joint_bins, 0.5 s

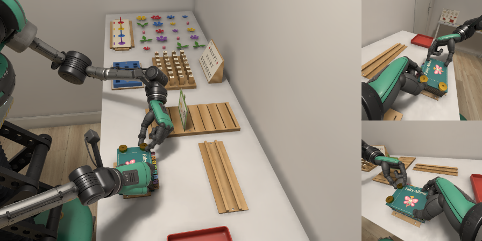R joints 26 79 -38 118 94 -26 28, 459 -189 61, -7 67 -74, 99 11 0, 40, tips 15 9 124, 15 85 125, 6 44 74, -10 40 66, -22 39 60. L joints 48 12 -37 76 82 -73 -5, 488 -82 58, -54 -48 -70, -63 78 -5, 7, tips 14 -31 124, 17 -62 124, 6 -44 68, -10 -40 59, -21 -40 54. Torso joints 223. Base. Camera 502 -804 719, 10 78 -62, 99 -11 2

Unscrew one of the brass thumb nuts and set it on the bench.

128 128 128 128 128 128 128 108 127 127 128 128 128 128 128 128 128 128 128 128 128 128 128 96 147 130 186 79 169 202 0 129 128 128 128 128 128 128 128 125 128 127 127 128 127 126 128 128 128 128
